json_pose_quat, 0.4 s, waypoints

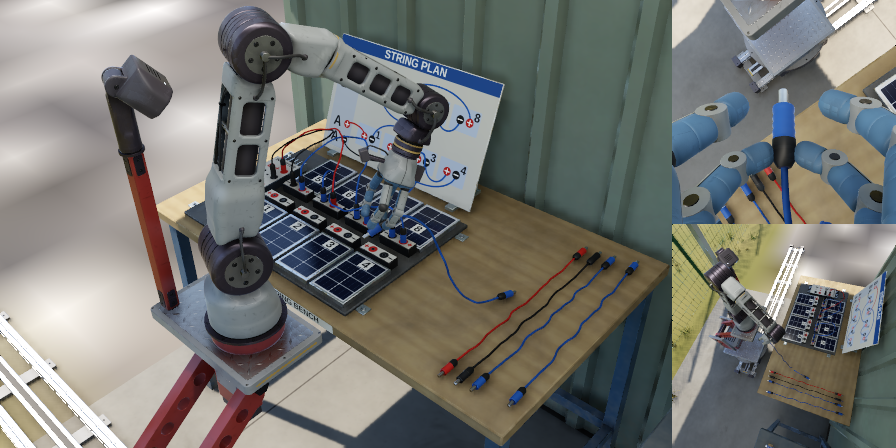R 497 -129 371, -45 11 -89, 55 82 -17, 43, tips 18 -29 147, 18 30 147, -18 14 145, -18 -14 145. Camera -415 -1007 1267, 55 60 -58, 71 -70 -6
{"arm": {"position": [0.497, -0.129, 0.371], "rotation": [0.238, -0.301, -0.923, 0.016], "gripper": 0.043, "thumb": [0.018, -0.029, 0.147], "index": [0.018, 0.030, 0.147], "middle": [-0.018, 0.014, 0.145], "ring": [-0.018, -0.014, 0.145]}}

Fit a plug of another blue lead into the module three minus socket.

{"arm": {"position": [0.490, -0.042, 0.442], "rotation": [0.112, -0.305, -0.946, -0.001], "middle": [-0.018, -0.005, 0.136], "ring": [-0.018, 0.004, 0.136]}}
